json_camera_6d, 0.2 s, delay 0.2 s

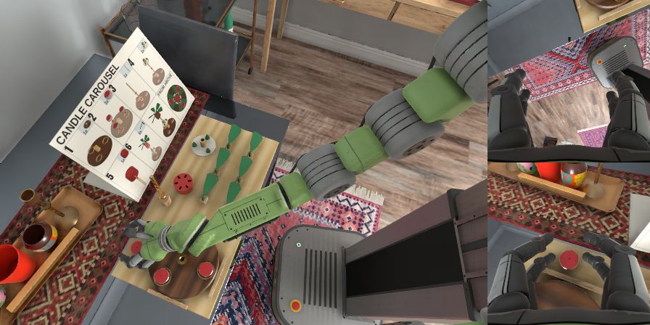R -300 220 805, -79 25 56, 3 -90 44, 45, tips 18 -31 147, 18 31 146, -18 31 146, -18 -31 146. L -52 404 571, -6 43 90, 70 -63 35, 126, tips 18 74 147, 18 -74 147, -18 -74 147, -18 74 147. Base. Camera 894, 4 -44 -90
{"right": {"position": [-0.300, 0.220, 0.805], "rotation": [-0.611, -0.364, -0.703, 0.027, -0.897, 0.441], "gripper": 0.045, "thumb": [0.018, -0.031, 0.147], "index": [0.018, 0.031, 0.146], "middle": [-0.018, 0.031, 0.146], "ring": [-0.018, -0.031, 0.146]}, "left": {"position": [-0.052, 0.404, 0.571], "rotation": [-0.713, -0.650, 0.264, 0.699, -0.626, 0.346], "gripper": 0.126, "thumb": [0.018, 0.074, 0.147], "index": [0.018, -0.074, 0.147], "middle": [-0.018, -0.074, 0.147], "ring": [-0.018, 0.074, 0.147]}, "base": [0.000, 0.000, 0.000]}

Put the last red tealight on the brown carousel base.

{"right": {"position": [-0.300, 0.226, 0.819], "rotation": [-0.612, -0.363, -0.703, 0.026, -0.897, 0.440], "gripper": 0.045, "thumb": [0.018, -0.031, 0.147], "index": [0.018, 0.031, 0.146], "middle": [-0.018, 0.030, 0.146], "ring": [-0.018, -0.030, 0.146]}, "left": {"position": [-0.052, 0.405, 0.571], "rotation": [-0.713, -0.650, 0.265, 0.699, -0.626, 0.346], "gripper": 0.126, "thumb": [0.018, 0.074, 0.147], "index": [0.018, -0.074, 0.147], "middle": [-0.018, -0.074, 0.147], "ring": [-0.018, 0.074, 0.147]}, "base": [0.000, 0.000, 0.000]}
